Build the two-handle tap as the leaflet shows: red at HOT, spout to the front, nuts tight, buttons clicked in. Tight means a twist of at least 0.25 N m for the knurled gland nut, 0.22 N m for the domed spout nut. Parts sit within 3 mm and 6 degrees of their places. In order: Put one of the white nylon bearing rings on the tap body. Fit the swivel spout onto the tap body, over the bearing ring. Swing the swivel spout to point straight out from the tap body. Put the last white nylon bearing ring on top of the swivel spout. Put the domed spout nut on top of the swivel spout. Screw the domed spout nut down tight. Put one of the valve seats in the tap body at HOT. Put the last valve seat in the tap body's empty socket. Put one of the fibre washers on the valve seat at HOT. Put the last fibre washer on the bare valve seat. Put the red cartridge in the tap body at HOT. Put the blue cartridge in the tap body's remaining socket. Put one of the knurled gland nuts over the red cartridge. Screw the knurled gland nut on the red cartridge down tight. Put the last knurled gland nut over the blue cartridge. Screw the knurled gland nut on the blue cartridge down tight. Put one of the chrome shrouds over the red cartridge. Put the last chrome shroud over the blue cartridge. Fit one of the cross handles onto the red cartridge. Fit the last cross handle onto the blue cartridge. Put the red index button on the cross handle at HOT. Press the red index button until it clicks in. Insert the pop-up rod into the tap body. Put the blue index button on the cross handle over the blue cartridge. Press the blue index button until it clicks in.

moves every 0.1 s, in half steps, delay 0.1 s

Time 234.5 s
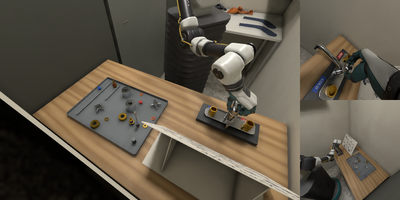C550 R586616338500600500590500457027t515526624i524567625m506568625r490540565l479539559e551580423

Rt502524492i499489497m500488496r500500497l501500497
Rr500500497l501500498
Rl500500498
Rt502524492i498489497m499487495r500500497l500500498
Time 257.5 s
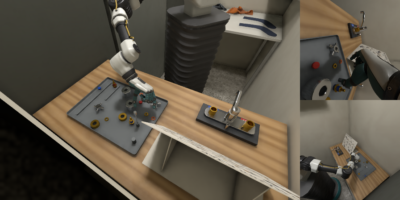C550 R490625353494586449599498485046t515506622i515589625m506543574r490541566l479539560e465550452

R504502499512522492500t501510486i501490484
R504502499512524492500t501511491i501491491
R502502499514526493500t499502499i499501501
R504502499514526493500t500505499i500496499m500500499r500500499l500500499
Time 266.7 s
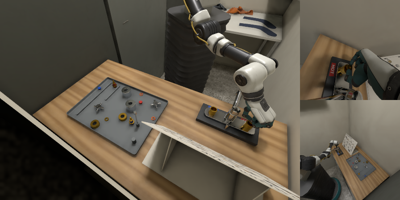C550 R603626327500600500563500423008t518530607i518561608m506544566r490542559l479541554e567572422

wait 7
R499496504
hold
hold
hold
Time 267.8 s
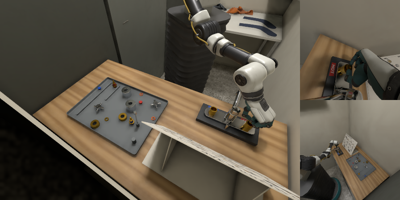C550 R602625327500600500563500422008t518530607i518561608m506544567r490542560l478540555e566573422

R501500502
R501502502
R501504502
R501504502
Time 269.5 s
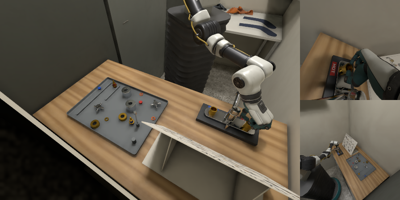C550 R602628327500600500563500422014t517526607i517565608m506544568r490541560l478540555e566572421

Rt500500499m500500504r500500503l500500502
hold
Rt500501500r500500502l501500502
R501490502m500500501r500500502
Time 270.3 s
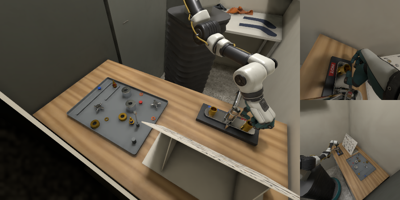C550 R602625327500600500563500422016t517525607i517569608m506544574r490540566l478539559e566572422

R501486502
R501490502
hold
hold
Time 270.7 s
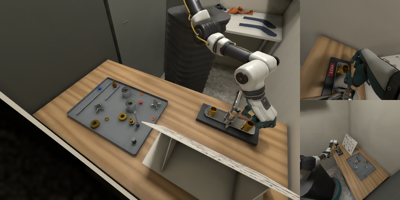C550 R602623327500600500563500422016t517525607i517569608m506544574r490540566l478539560e566572422

hold
R498476505t500498500i500502500
R491454505500502500500
R464436506500508500500
R436436511500512500500
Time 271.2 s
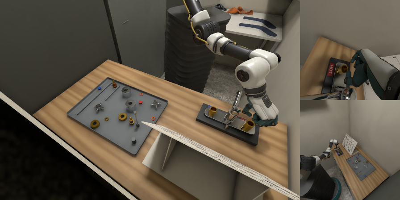C550 R601619327500600500563500422018t517524607i517570608m506544574r490540566l478539560e566573422

R408456515500518500500
R391480516500520500500
R383494517500522500500
R385496516500522500500
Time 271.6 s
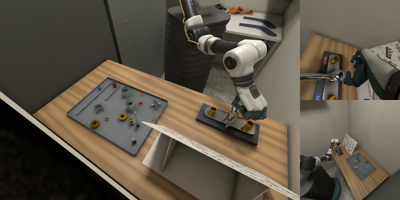C550 R584611329500600500553500415019t517523607i517571608m506544574r490540566l478539560e556580425

R383496517500524500500
R383496517501522502500
R383496517501522502500
R385498516500522500500
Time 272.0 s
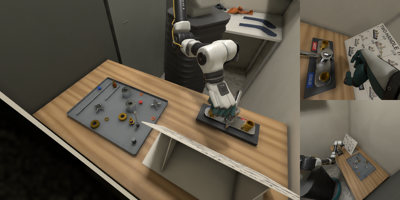C550 R560610332500600499539499408019t517523607i517571608m506544574r490540566l478539560e539587429

R383498517500524500500
R385496516500522500500
R385496516500522500500
R383496517500524500500
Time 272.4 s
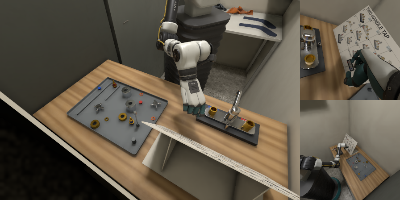C550 R537611335500600499524499403019t517523607i517571608m506544574r490540566l478539560e519588434

R385496516500524500500
R383496517500522500500
R383496517500522500500
R383496517500522500500
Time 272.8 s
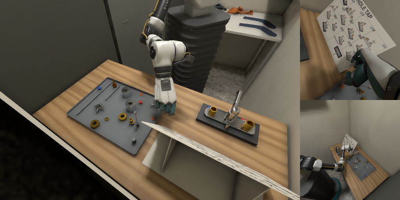C550 R513611338500600499508499400019t517523607i517571608m506544574r490540566l478539560e498582440

R385496516501522502500
R385496516501524502500
R385496516500524500500
R385496516500522500500
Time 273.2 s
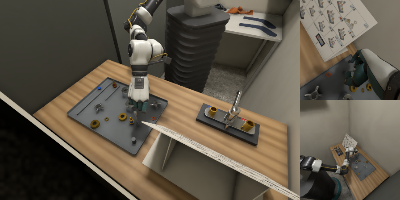C550 R488611341500600500492500400019t517523607i517571608m506544574r490540566l478539560e479570446

R383496517500522500500
R383498517500524500500
R383502517500524500500
R388508518501522502500
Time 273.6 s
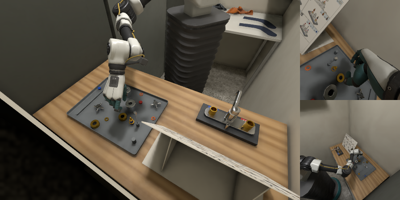C550 R464611344500600500476500403019t517523607i517571608m506544574r490540566l478539560e468555450

R400532516501520502500
R416560514499516503500
R448586509498510501500
R477594506501506502500
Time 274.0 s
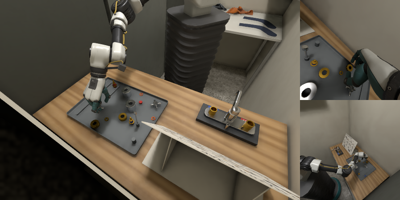C550 R443617347500600500463500407019t517523607i517571608m506544574r490540566l478539560e469556449

R499578503
R507550502501500502500
R507526502
R507512502
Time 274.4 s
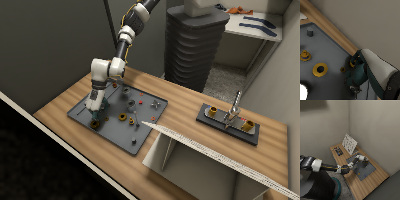C550 R439633347500600500460500408019t517523607i517571608m506544574r490540566l478539560e478567444

R505502502
hold
hold
hold
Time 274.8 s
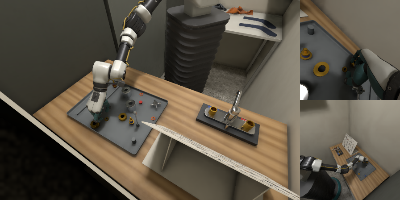C550 R440635347500600500460500408019t517523607i517571608m506544574r490540566l478539560e480568443

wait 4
R505496502
hold
hold
hold
R503512503
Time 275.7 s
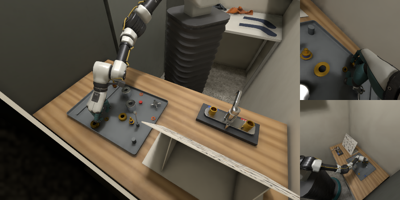C550 R440635347500600500460500408019t517523607i517571608m506544574r490540566l478539560e480569443

R503532503
R504540501
R504534501500500500500
R503520503
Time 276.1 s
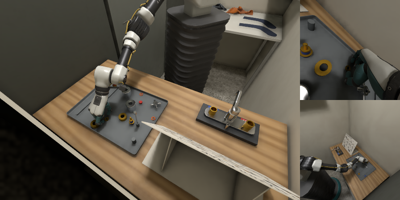C550 R440642347500600500460500408019t517523607i517571608m506544574r490540566l478539560e484571440

hold
hold
hold
R503494503
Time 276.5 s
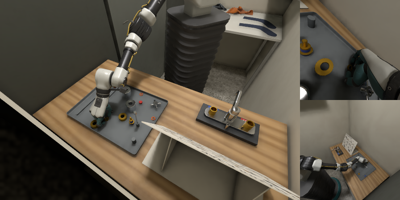C550 R440644347500600500461500408019t517523607i517571608m506544574r490540566l478539560e487571437

Rt500505500i500495500
hold
Rt501504500i501495500
Rt501502500i501495500
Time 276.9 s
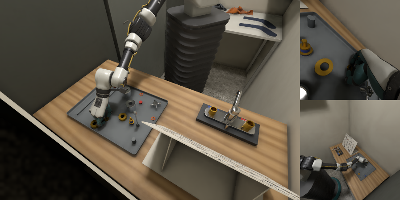C550 R440644347500600500461500408013t517527607i517567608m506544574r490540566l478539560e487571437

Ri501495500
Rt500502500i500495500
Rt500503500i500495500
Rt500504500i501495500
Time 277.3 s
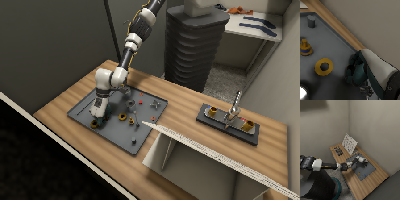C550 R440644347500600500461500408009t518529607i518561608m506544574r490540566l478539560e487571437

Rt500501499i500498499
Rt500503497i501496497m500500497r500500497l501501498
hold
Rt500505498i501494498m500500497r500500497l501501497
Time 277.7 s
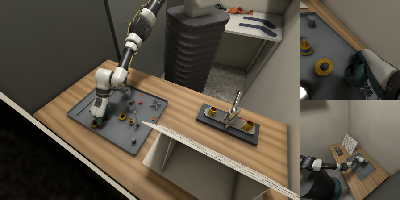C550 R440644347500600500460500408008t518529607i518561608m506544572r490540564l479539558e487571437

Rm500500497r500500497
hold
Ri501494497m500500497r500500497l500500498
hold
R503484503m500500497r500501497l500500498
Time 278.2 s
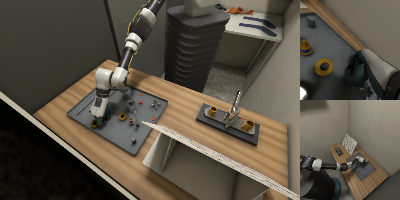C550 R440644347500600500461500408008t517530607i518561609m506544569r490540561l479540556e487571437

R503464503
R501442504m500501497l500501498
R502424506
R504414505r499501499
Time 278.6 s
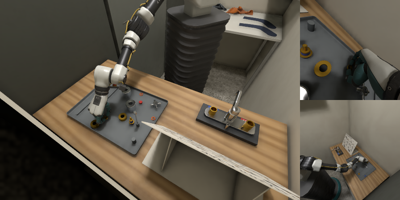C550 R440637347500600500460500408008t517530607i518561609m506544565r490541558l478541553e480568443

R508410504
R516410503499498498500
R530410502499494498500
R554424503500490500500
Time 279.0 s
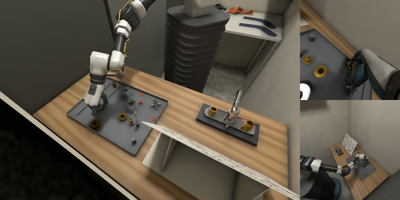C550 R441622347500600500461500408008t517530607i518561609m506545564r490542557l478541552e471560448

R581442502500486500500
R604462502502482499500
R618480504502480499500
R620492503500480500500
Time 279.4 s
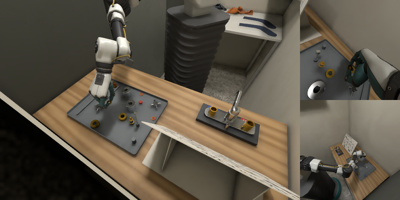C550 R455610347500600500470500405008t517530607i518561609m506545564r490542557l478541552e464545451

R621498503499480498500
R621498501499480498500
R621496501500478500500
R623496500500478500500
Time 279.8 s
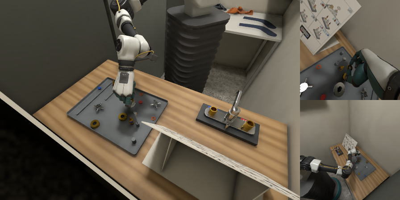C550 R483609347500600500485500401008t517530607i518561609m506545564r490542557l478541552e470560451

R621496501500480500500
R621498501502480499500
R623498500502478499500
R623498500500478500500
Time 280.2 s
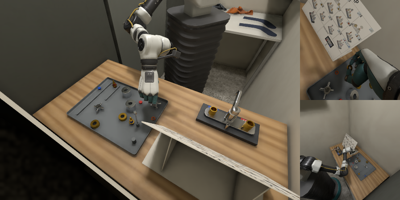C550 R504609347500600500498500400008t517530607i518561609m506545564r490542557l478541552e482575449

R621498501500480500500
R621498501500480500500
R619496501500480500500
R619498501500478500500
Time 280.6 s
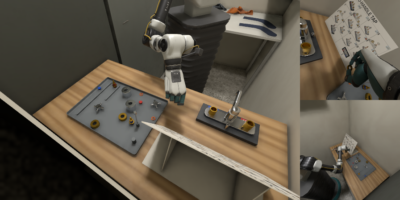C550 R528609347500600500512500401008t517530607i518561609m506545564r490542557l478541552e506589444

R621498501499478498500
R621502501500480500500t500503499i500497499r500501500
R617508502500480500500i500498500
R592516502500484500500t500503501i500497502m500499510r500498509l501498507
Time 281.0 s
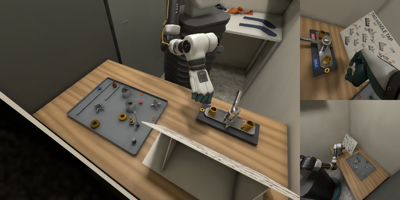C550 R553610347500600500527500404001t518534605i519555606m506545564r490542557l478541552e531594441

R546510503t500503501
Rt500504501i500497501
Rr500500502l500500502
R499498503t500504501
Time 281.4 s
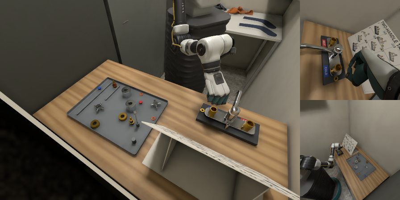C550 R565612347500600500534500406000t518538606i519552608m507544574r490540566l479539559e542594441

Rt500504500
R503496503t500500499
R489494506500504500500t500497499i500501499
R469496509500512500500t500492501i499507500
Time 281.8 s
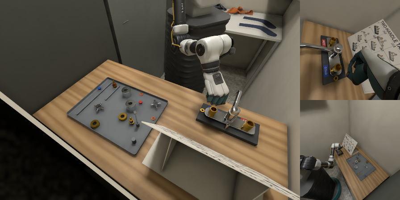C550 R564612347500600500534500406000t517540607i519552608m507544574r490540566l479539560e542595441

R441498514500522500500t500489501i498514500
R417498518500530500500t500489501i498513500
R404496523500536500500
R398496523500538500500t500497499
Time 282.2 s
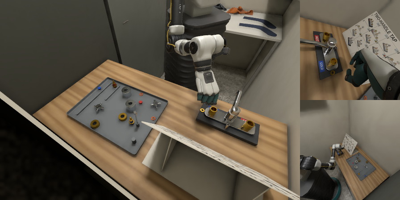C550 R554612349500600500521500402010t517529607i517564608m506544574r490540566l479539560e533596444

R400496524501538502500
R406496522501536502500
R424496518500530500500
R443496513500522500500
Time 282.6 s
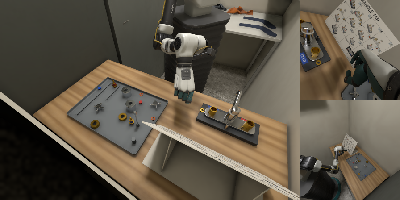C550 R533612353500600500494500400014t517527606i517567608m506544574r490540566l479539560e515595449

R471498508500512500500
R491498503
hold
R503496501501500502500
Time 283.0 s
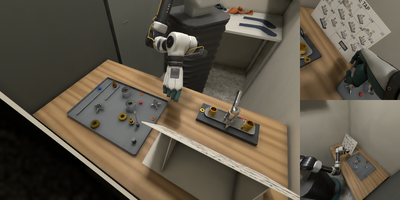C550 R525612355501600500484500401014t517527606i517567608m506544574r490540566l479539560e507593451

hold
hold
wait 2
R502498499
hold
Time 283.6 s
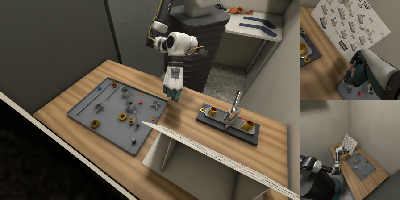C550 R525612355500600501484501401014t517527606i517567608m506544574r490540566l479539560e507593451

R500498500
hold
hold
hold
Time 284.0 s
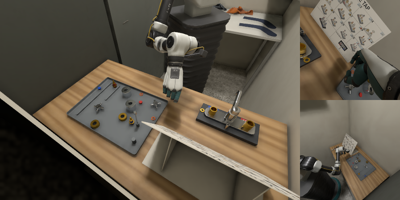C550 R525612355500600501484501401014t517527606i517567608m506544574r490540566l479539560e507593450

B500502502
B502512512
B504527527
B505538539
B505539539
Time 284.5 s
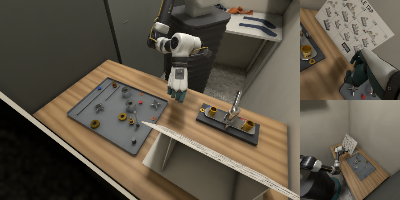C550 R533613354501600501487501401014t517527606i517567608m506544574r490540566l479539560e514593449

B505530529
hold
hold
hold
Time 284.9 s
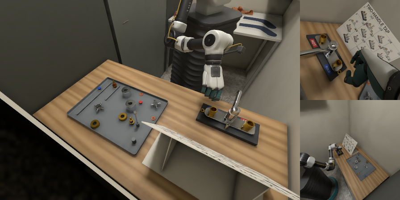C550 R564611354499600500496500400014t517527606i517567608m506544574r490540566l479539560e531593446

hold
hold
hold
hold
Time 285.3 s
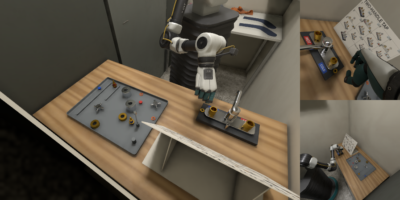C550 R557613353501600501496501400014t517527606i517567608m506544574r490540566l479539560e529593446

hold
hold
hold
hold
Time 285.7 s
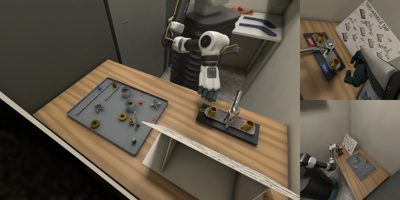C550 R560612354500600500496500400014t517527606i517567608m506544574r490540566l479539560e530593447

R505504503500506500500
R507510503500514500500
R504520501500522500500
R504530501498530500500
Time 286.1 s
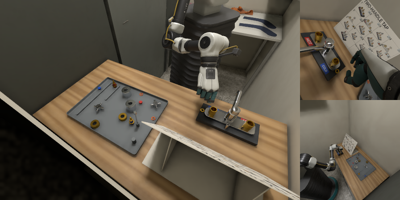C550 R559614354500600501489501401014t517527606i517567608m506544574r490540566l479539560e534595447

R502536500498534500500
R502540502500536502500
R502540502500536502500
R504540501500532500500
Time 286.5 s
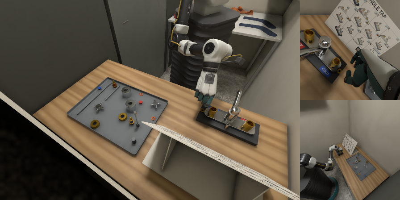C550 R559621353500600500469500405014t517527606i517567608m506544574r490540566l479539560e541597449

R504534501498520500500
R500528502
R500520502500504500500
R500510502500502500500
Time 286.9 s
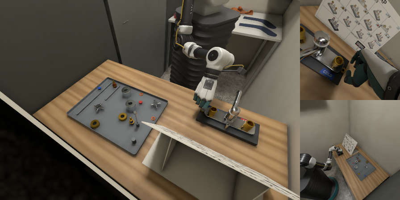C550 R560629353500600500455500411014t517527606i517567608m506544574r490540566l479539560e547599451

hold
hold
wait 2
R500498502
hold
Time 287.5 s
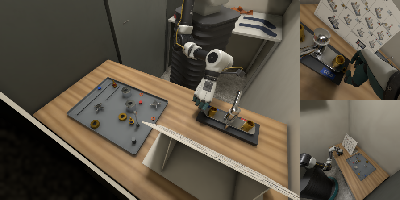C550 R560631353500600500454500411014t517527606i517567608m506544574r490540566l479539560e548599451

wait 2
R505514503
R507532505
R505542505
R503538503
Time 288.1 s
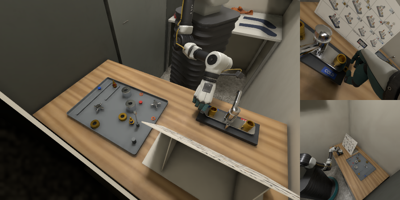C550 R560634354500600500454500411014t517527606i517567608m506544574r490540566l479539560e548599452

R502522502
hold
hold
hold
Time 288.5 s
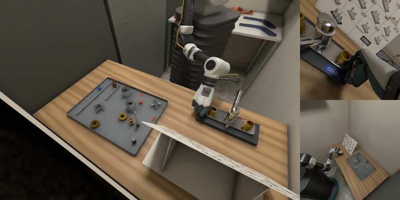C550 R561639354500600500454500411014t517527606i517567608m506544574r490540566l479539560e549600453

R500498502t500505500i501495500
hold
Ri501495500
Rt500502500i500495500
Rt500498499i500498499
Rt500501498i500497498m500500497r500500497l500500498
